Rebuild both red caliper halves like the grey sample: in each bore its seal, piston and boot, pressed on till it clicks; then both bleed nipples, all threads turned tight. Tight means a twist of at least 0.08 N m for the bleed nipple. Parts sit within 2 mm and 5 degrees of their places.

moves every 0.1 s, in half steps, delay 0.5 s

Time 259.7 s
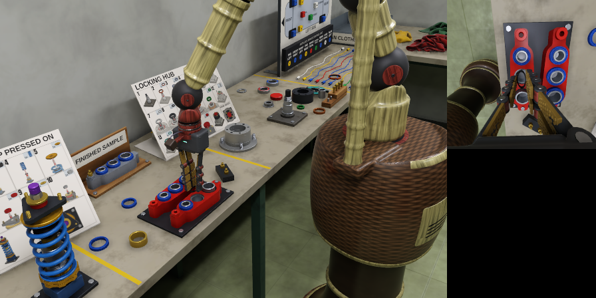C529 R472674516498600499418499557018e535519523

hold
hold
R502498499
hold
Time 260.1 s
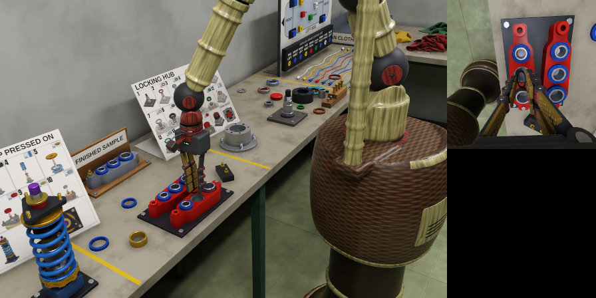C529 R473675516499600500418499558018e534520523

hold
hold
R501512502
R501526502
R501526502
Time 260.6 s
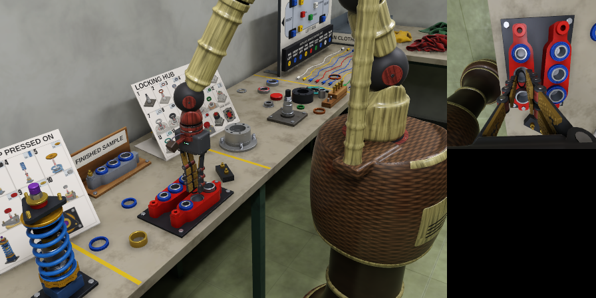C529 R473675516499600500418499558018e534520523

R502516499
R504508500
R504502500500500500525
hold
hold
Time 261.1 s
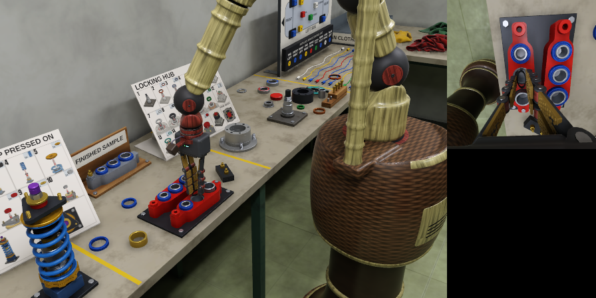C529 R472680517499600500418499558018e531523523

hold
hold
hold
hold
